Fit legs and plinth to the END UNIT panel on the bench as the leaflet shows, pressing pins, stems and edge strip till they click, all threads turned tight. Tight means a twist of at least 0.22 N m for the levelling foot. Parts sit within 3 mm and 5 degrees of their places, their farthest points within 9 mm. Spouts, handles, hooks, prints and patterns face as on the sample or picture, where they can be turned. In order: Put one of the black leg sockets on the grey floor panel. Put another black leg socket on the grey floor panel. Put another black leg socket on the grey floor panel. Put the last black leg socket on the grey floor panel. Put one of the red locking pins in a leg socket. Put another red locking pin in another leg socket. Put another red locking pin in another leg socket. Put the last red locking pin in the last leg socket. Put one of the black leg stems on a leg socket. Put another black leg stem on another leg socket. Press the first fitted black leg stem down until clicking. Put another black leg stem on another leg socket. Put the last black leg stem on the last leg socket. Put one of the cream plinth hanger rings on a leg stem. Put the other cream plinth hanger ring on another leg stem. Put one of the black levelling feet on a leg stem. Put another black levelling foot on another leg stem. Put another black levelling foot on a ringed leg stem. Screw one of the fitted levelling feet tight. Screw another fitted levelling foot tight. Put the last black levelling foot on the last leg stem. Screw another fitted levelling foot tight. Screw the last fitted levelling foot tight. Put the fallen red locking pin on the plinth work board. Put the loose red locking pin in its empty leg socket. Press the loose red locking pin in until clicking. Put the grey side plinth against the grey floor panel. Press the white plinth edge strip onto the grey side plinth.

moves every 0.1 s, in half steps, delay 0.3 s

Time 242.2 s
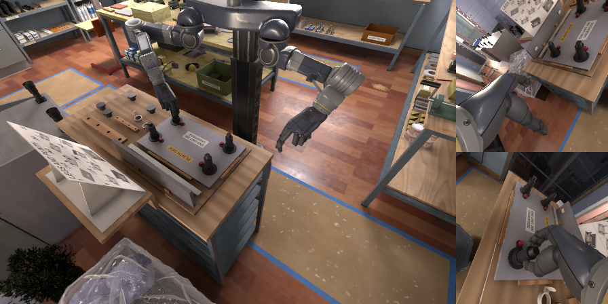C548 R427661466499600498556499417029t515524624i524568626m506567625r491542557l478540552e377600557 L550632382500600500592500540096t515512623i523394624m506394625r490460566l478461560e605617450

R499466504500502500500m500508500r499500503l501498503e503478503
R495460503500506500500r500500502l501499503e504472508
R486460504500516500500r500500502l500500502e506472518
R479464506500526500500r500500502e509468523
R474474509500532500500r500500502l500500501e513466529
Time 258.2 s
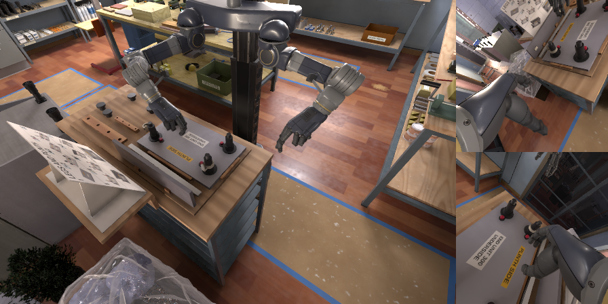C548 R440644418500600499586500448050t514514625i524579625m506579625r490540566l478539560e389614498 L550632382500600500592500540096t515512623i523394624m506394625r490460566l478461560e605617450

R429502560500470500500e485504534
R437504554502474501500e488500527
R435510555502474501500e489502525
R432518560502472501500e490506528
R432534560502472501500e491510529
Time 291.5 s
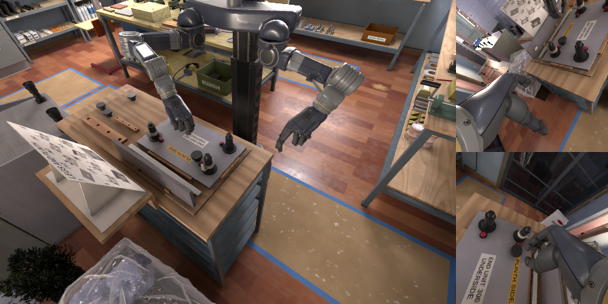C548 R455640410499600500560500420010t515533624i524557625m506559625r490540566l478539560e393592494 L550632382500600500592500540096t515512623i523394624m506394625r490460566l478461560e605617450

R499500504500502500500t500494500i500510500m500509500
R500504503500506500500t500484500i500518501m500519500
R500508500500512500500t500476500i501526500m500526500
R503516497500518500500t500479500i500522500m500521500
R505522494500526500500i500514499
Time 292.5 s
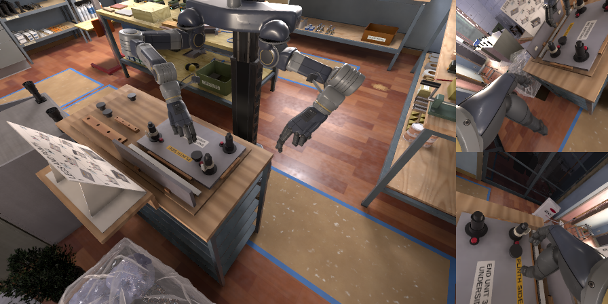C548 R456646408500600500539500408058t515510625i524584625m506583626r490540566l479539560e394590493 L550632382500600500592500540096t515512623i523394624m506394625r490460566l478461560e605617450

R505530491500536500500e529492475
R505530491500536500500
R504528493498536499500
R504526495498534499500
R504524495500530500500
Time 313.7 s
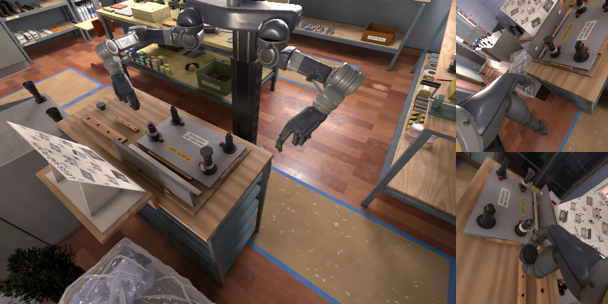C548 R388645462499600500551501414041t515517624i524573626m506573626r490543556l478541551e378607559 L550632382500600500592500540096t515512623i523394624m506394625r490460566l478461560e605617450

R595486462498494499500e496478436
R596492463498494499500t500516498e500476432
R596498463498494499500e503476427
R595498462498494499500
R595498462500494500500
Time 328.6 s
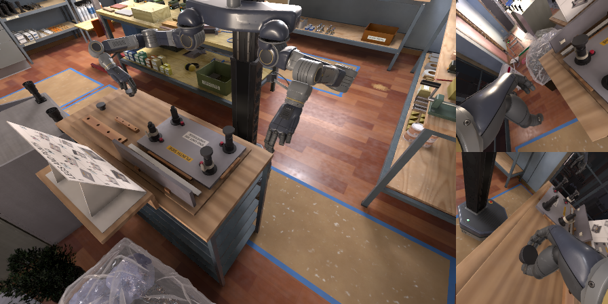C548 R360660513500600500588501452041t515515624i524571626m507572626r490542556l478541551e386618576 L534633384500600500557499582058t515489624i524417626m506416625r490459566l479461559e605614449

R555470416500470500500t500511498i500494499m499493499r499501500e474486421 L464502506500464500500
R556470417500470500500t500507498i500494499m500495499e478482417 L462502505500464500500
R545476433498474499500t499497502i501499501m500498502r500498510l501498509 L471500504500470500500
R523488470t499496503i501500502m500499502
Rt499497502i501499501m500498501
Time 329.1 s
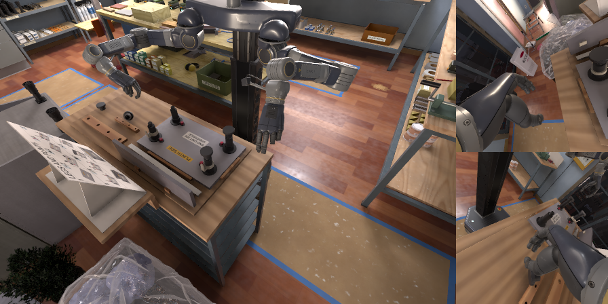C548 R375652489500600501598501479017t516531622i523564624m506563623r490542556l478541551e378610559 L524634385500600500525500597059t515490624i524417626m506416625r490459566l479461559e599607441

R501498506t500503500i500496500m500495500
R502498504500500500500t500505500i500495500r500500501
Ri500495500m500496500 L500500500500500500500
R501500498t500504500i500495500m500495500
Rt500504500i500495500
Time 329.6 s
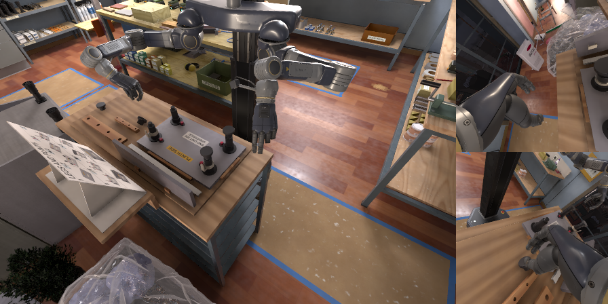C548 R381649480500600500600500491013t515531624i524560625m506558625r490540566l479539559e376609550 L520634385500600500512500599059t515490624i524417626m506416625r490459566l479461559e595604437

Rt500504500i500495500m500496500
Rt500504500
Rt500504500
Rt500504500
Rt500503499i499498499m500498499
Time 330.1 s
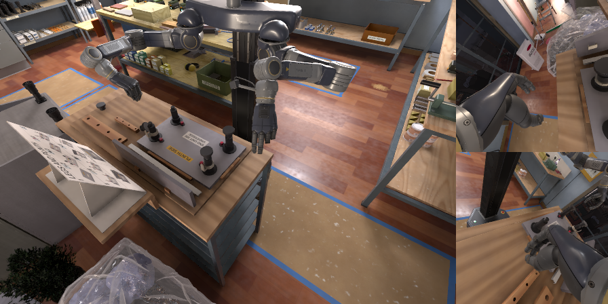C548 R381649480500600501600500491000t515537624i524552626m506552625r490540566l479539560e376609550 L520635385501600500512500599059t515490624i524417626m506416625r490459566l479461559e595604436

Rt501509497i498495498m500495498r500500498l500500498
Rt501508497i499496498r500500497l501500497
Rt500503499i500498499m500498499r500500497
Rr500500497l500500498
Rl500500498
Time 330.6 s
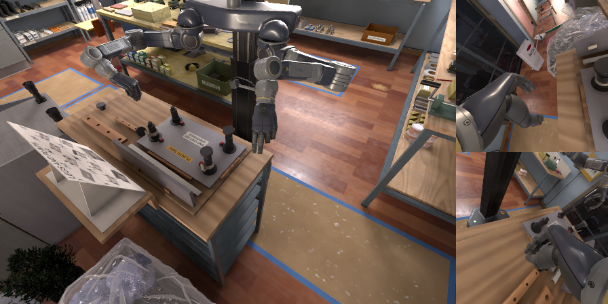C548 R381649480500600501600500491000t515541624i523550625m506550625r490540566l479539559e376609550 L520634385501600500512500599059t515490624i524417626m506416625r490459566l479461559e595604437

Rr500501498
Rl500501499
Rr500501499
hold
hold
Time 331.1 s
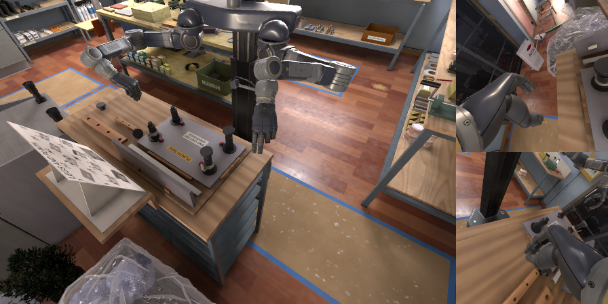C548 R381649480500600501600500491000t515541624i524550625m507550625r490540561l479540555e376609550 L520634385501600500512500599059t515490624i524417626m506416625r490459566l479461559e595604437

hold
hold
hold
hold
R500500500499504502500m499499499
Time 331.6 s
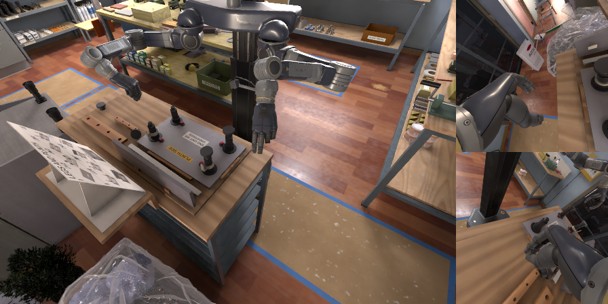C548 R381649480500600501600500491000t515541624i524550625m507550625r490541561l479541555e376609550 L520634385501600500512500599059t515490624i524417626m506416625r490459566l479461559e595604437

R503500497499510504500t500497500i501505501m500506501r500500501l500499501
R504502493498518506500t500483501i501519502m501520502r500500502l500500502
R503504490498526509500t500472500i500528501m501530501l500500502
R503504487497532510500t500475500i499524499m500525499r500500502l500500502
R504504485497534510500i499515499r500500502e503494521
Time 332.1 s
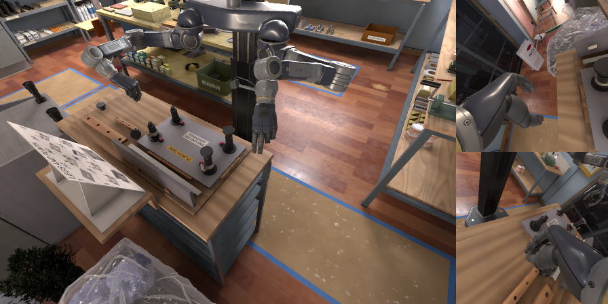C548 R381650479498600500599502485000t515539624i525553625m506553625r490541561l478540555e376609550 L520634385501600500512500599059t515490624i524417626m506416625r490459566l479461559e595604437

R503504484497534510500r500500502l500500502
R504506483497534513500r500500502
R504506483497536513500l501500501
R503504484495536512500r500499501l501499501
R503504484495534512500e503488513
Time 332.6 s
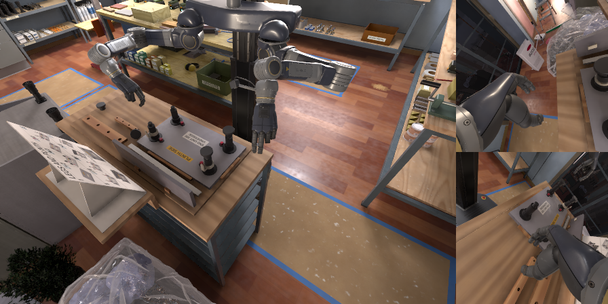C548 R381651474488599500589511456055t515512624i524582626m507582625r490541564l478540558e377608556 L520634385501600500512500599059t515490624i524417626m506416625r490459566l479461559e595605437

R503506484495534512500e502484510 Le498504496
R503506484495534512500e501484508
R504504483497536510500
R504506483497536510500
R504506483495534512500
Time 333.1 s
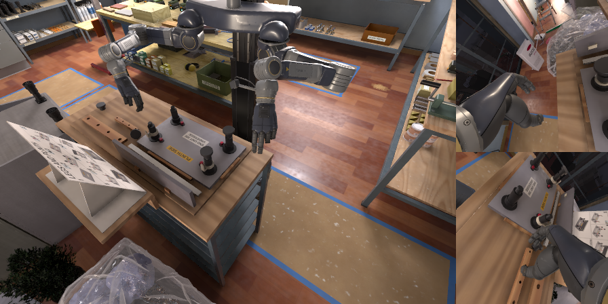C548 R381653469477597502568518429056t515511624i524582626m507582625r490540566l479539560e378606560 L520634385501600500512500599059t515490624i524417626m506416625r490459566l479461559e595605436

R504506483497534513500
R504504483497536513500
R503504484495536512500
R504506483497534510500e496472471
R503506481497534510500
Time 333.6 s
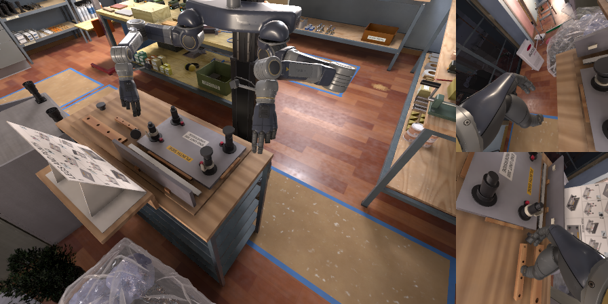C548 R382655464468594509538522410056t515511624i524582626m507582625r490540566l479539560e378601560 L520634385501600500512500599059t515490624i524417626m506416625r490459566l479461559e595605436

R503506481495536512500
R503506484497536513500
R501504483497536513500
R501504483497536510500
R503506481497536510500e499492442
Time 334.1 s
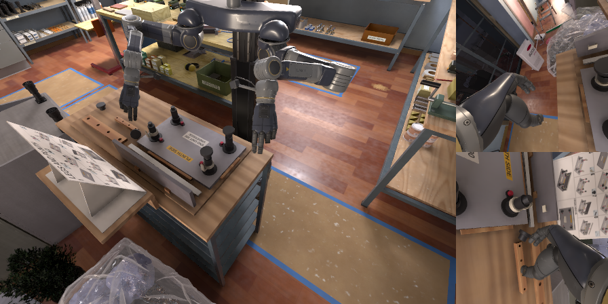C548 R382656459463591518504521402056t515511624i524582626m507582625r490540566l479539560e377594551 L520635385501600500512500599059t515490624i524417626m506416625r490459566l479461559e595605436

R503506484497536513500e502490439
R503504484497536513500
R503504484497534510500
R500506484497534510500
R500506487497536513500
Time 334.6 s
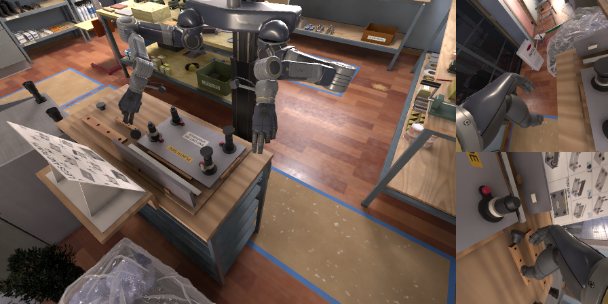C548 R382658455460587528469516406056t515511624i524582626m507582625r490540566l479539560e377592536 L520634385501600500512500599059t515490624i524417626m506416625r490459566l479461559e595605436

R500504487497536513500
R500504487498534512500e519504437
R502504488497534510500
R502502488495534512500
R501504490498532512500
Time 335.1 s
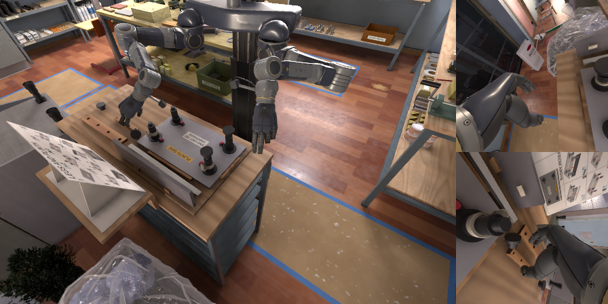C548 R382659450462584539438508422056t515511624i524582626m507582625r490540566l479539560e379594520 L520634385501600500512500599059t515490624i524417626m506416625r490459566l479461559e595605436

R499504489498526509500
R500506484501522506500
R498508480503522505500
R498510477505524504500
R498512483504522501500
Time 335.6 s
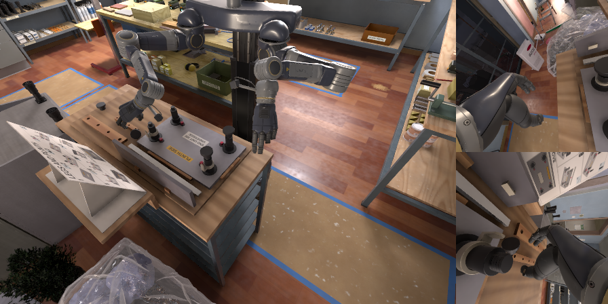C548 R382661447467582547418500443056t515511624i524582626m507582625r490540566l479539560e384597506 L520635385500600500512500599059t515490624i524417626m506416625r490459566l479461559e595605436

R499510492503516503500e521510468
R501510498502508501500e514506480
R502510501500502500500e506504492
R499508502
R499504502
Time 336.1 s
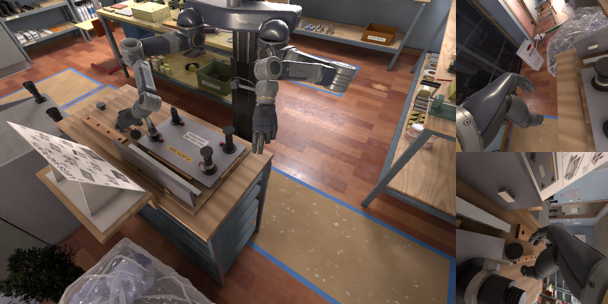C548 R382663442475579556409500460056t515511624i524582626m507582625r490540566l479539560e391601495 L520634385500600500512500599059t515490624i524417626m506416625r490459566l479461559e595605437

hold
hold
hold
hold
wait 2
R499500504
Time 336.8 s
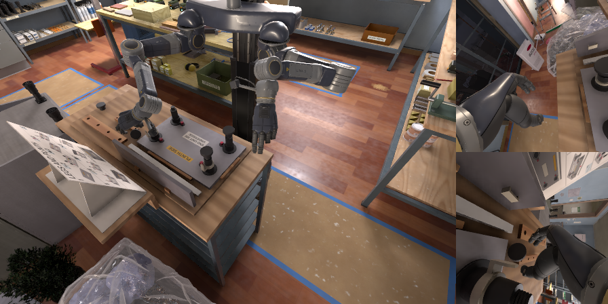C548 R382665442475579556408500460056t515511624i524582626m507582625r490540566l479539560e391602495 L520635385500600500512500599059t515490624i524417626m506416625r490459566l479461559e595605436

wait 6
R499502502497502497500
R499508502494504495500
R499512502491504492500
R499516502490504494500
R499520502493502496500
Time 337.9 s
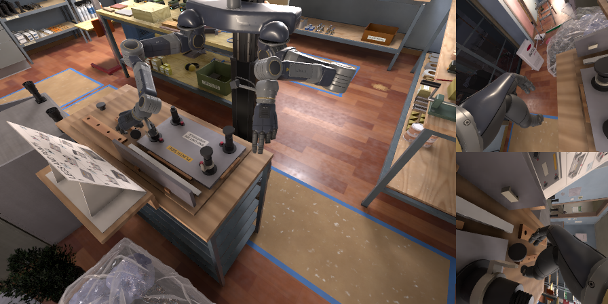C548 R382666442477580555408500461056t515511624i524582626m507582625r490540566l479539560e391602495 L520635385500600500512500599059t515490624i524417626m506416625r490459566l479461559e595605436

R499524502
R500524503
R500520503
R500510503
hold
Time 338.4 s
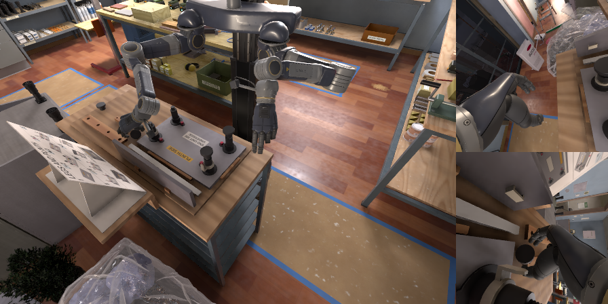C548 R382672442481584551407502463056t515511624i524582626m507582625r490540566l479539560e389606497 L520634385500600500512500599059t515490624i524417626m506416625r490459566l479461559e595605436

hold
Rt500505500i500495500m500495500
hold
R499500502t500505500i500495500m500495500
Rt500504500i500494500m500495500
Rt500504500i500494500m500495500
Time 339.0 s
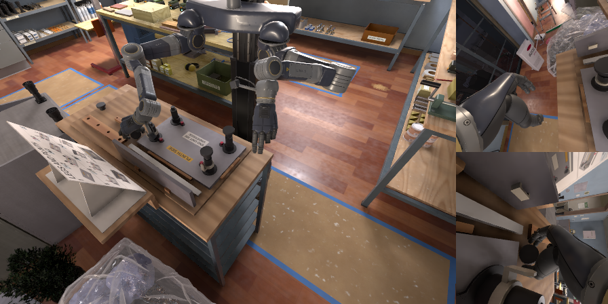C548 R382674442481584551407502462051t515513624i524579626m507580625r490540566l479539560e390607497 L520635385500600500512500599059t515490624i524417626m506416625r490459566l479461559e595605436

Rt500499500i500499500m500495500
Rt500504499i499497499m500499499
Rt501510499i499495499m500498499r500501498l500500498
Rt501517498i499493499m499496499r500500497
Ri499493499m499495499r500500497l501500497
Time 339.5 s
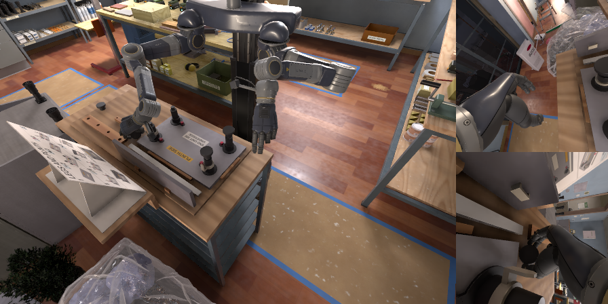C548 R382674442481584551407502463044t515515625i524575626m507574625r490540566l479539560e390607497 L520635385500600500512500599059t515490624i524417626m506416625r490459566l479461559e595605436

Rt501515497i499490498m500493498r500500497
Rr500500497l501501497
Rr500500497
R500498503
Rr500500497l500500498
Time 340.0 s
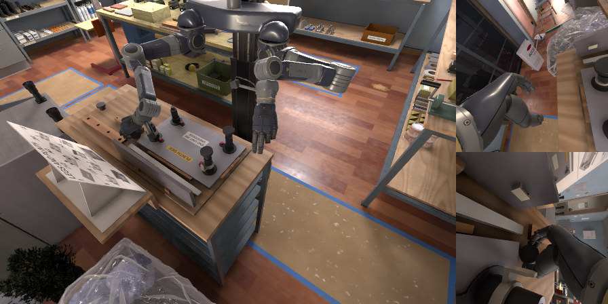C548 R382674442481584551407502462042t515518624i524574626m506574625r490540562l479539556e390607497 L520635385500600500512500599059t515490624i524417626m506416625r490459566l479461559e595605436

R500492503
R500484503e501486498
R500474503r499501498l500501498
R500468503
R502468501
R504468501498498499500m499494499r500502499l500501499
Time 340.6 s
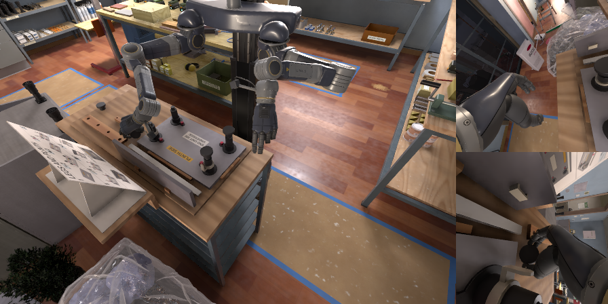C548 R382672442481584551407502463042t515517624i524574625m507574625r491540558l479540553e389606497 L520634385501600500512500599059t515490624i524417626m506416625r490459566l479461559e595605436

R506468502494496495500
R507468504488492493500
R512466505482486487500
R517462504477482484500e472478552
R519458503474480484500e475480552
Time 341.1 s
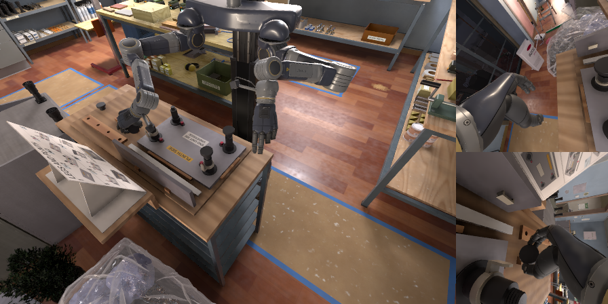C548 R383664442482585549408502461042t515517624i524574625m506574625r490542556l478542551e388601499 L520635385500600500512500599059t515490624i524417626m506416625r490459566l479461559e595605437

R522458502474480484500e475486558
R522460502474480484500
R520462501474480484500
R522468502476480482500
R523474504476480482500
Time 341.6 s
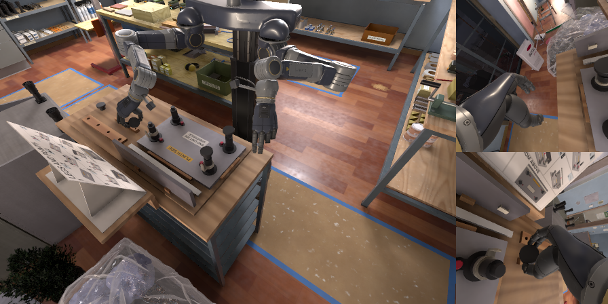C548 R388654441487595527416505445042t515517624i524574625m506574625r490543556l478542551e381596513 L520635385500600500512500599059t515490624i524417626m506416625r490459566l479461559e595604437

R522478502476480482500
R520484501478482479500
R517490501481482476500e493530549
R514492502481480476500
R514494502484480476500
